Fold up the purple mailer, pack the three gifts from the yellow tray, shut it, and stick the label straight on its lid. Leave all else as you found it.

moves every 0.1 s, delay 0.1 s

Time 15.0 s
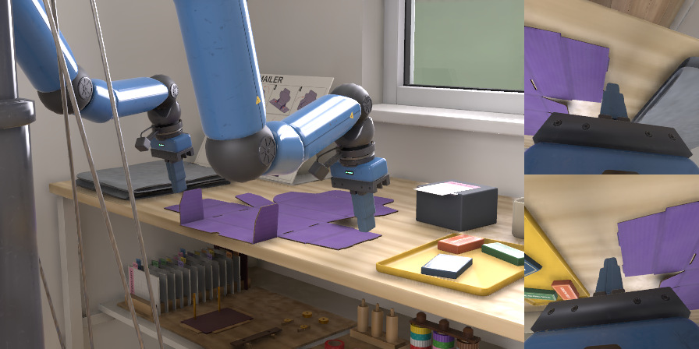C511 R542593605516598513429502570000e488542531 L447593699514598516429499570000e405526617

R500505500 L500504500
R500501499
hold
hold
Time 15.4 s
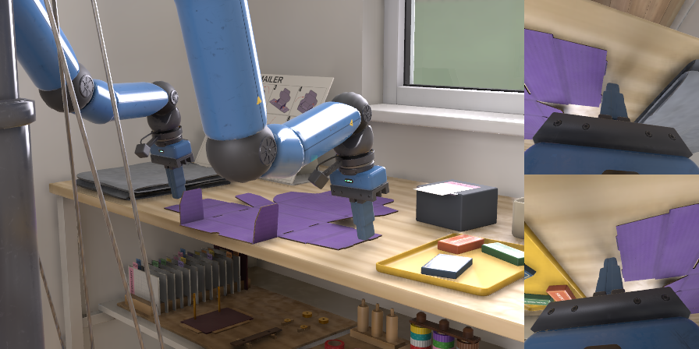C511 R542595605516598514429502570000e487542531 L447595699513598516429498570000e405526618

hold
hold
hold
R501492508502500498500 L508492500502500498500
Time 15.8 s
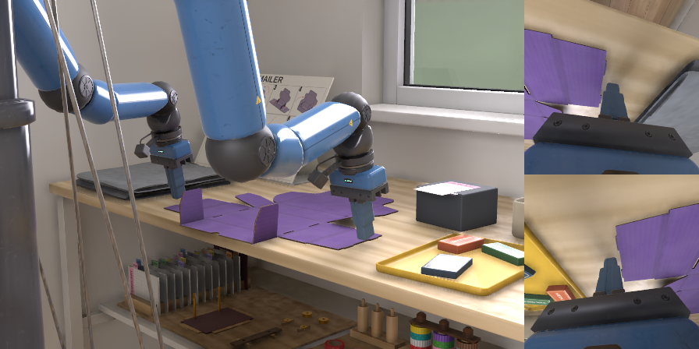C511 R542595605516598514429502570000e487542531 L446595699513598516429498570000e405526618

R502485519504500496500 L518485502504500496500
R503487533506500493500 L533487504506500494500
R504492545509500491500 L546492505509500491500
R505494551510499490500 L551494506510500489500
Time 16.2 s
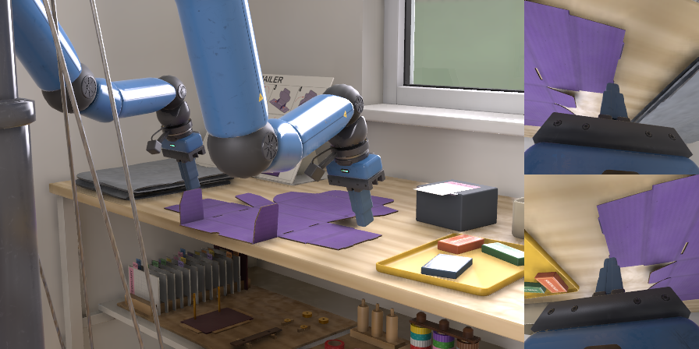C511 R542591614522596519429502571000e488542534 L455591700519596522429498570000e407526617

R505496548510499490500 L548496505510500490500
R503502536508500492500 L536502503508500492500
R501508522505500495500 L522508502505500495500
R500507511503500498500 L511507501503500497500
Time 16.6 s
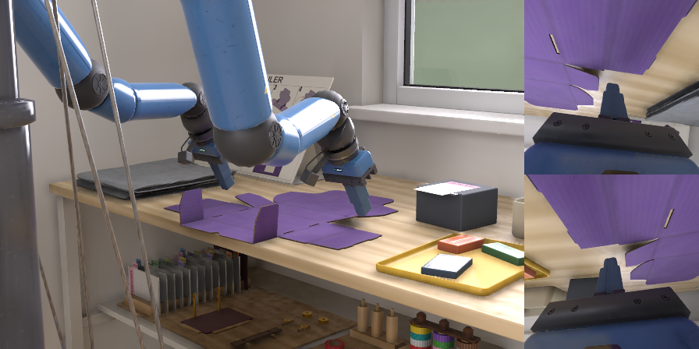C511 R544591635535588532429502571000e489539543 L476591702532588535428498570000e413524615

R500503504 L504504500
R500501500
hold
L500499500
hold
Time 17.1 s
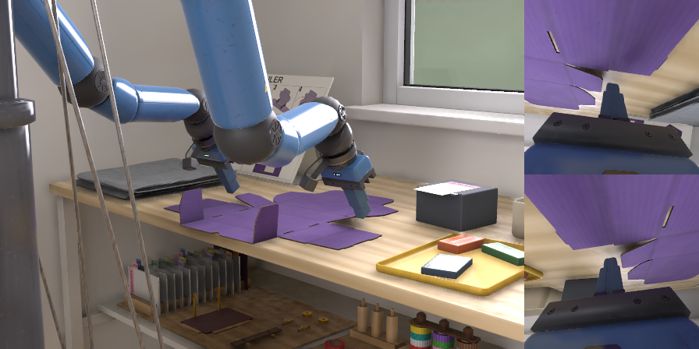C511 R545592637536587534429502571000e490538544 L478592702534587537428498570000e414523616

R500501500 L500501500
R500507501 L501507500500501500500
R499512502501500499500 L502512499
R496509504 L505508496
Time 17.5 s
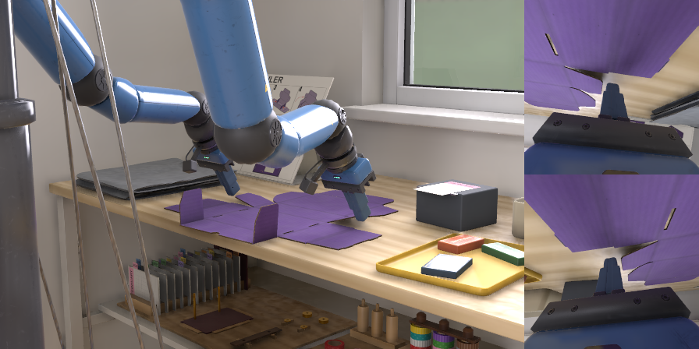C511 R545594637536587534429502571000e490538544 L478594702534587537429498570000e415523617

R493503505500500500500 L506502494
R495500504 L504500495
R498499502 L502499497
R498496502502499502500 L502497497498500498500
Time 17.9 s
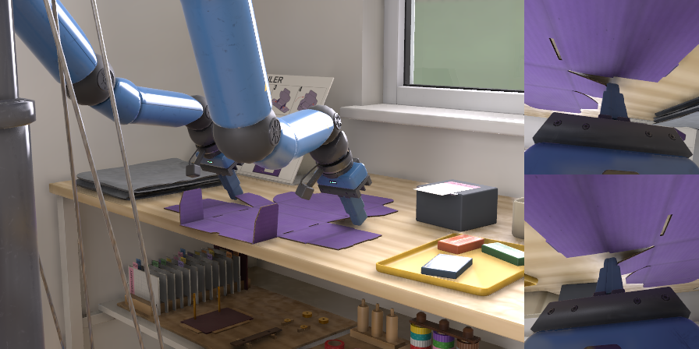C511 R543596638537586534429502571000e489538545 L480596701534586537429498570000e416522616

R496492503505499505500 L503494496495500495500
R495490505508500509500 L505490494491501492500
R492488508512500512500 L508487491488501489500
R485483514514500513500 L515483485486501486500
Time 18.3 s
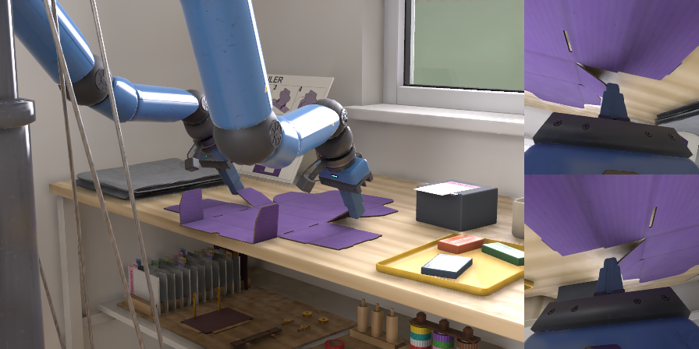C511 R542593639531586540429492570000e490538544 L480593700540586531429508570000e415523617

R479481521513500514500 L522482478486500486500
R475487526512500512500 L526488474488500488500
R473496528510499509500 L528496473490501490500
R475508525506499506500 L525508474494500494500
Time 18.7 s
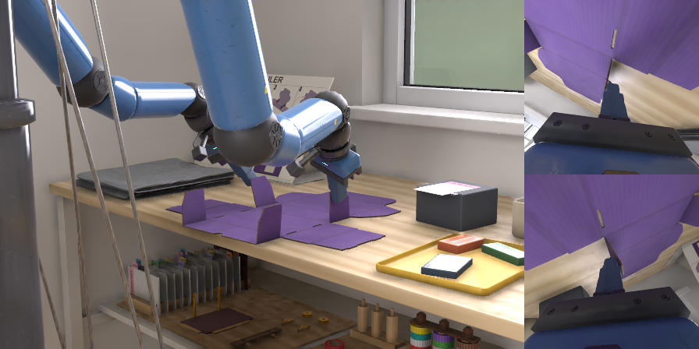C511 R534586648515581557434466566000e490539543 L489586692556581515433535566000e414523617

R478516521503500503500 L522518477497500497500
R483522516 L516524483
R489522511 L510522490
R495514505 L505513495
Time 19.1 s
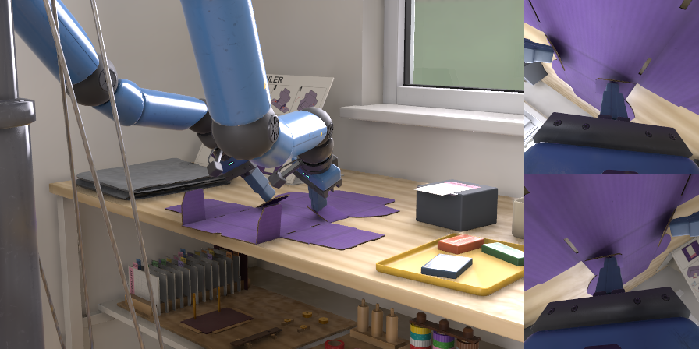C511 R523594658510578561436458564000e489537547 L499594681561578510436543564000e417523615

R498502501 L502501498
R498487500499500500500 L501487498501501501500
R498472499498500499500 L500472498502500502500
R495463493497500498500 L492462495502500503500
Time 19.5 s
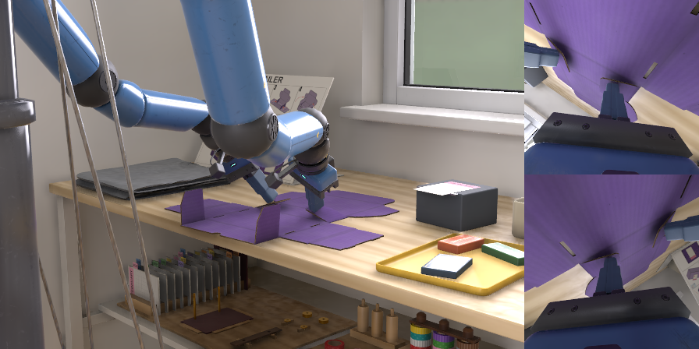C511 R522591659511579561435459564000e488537548 L500591681560579510435541565000e418523614

R491464482497500498500 L481463491502500503500
R493477465495499498500 L465477493502500505500
R499493452492499498500 L452494500502501508500
R515506449487499498500 L449506515501502512500
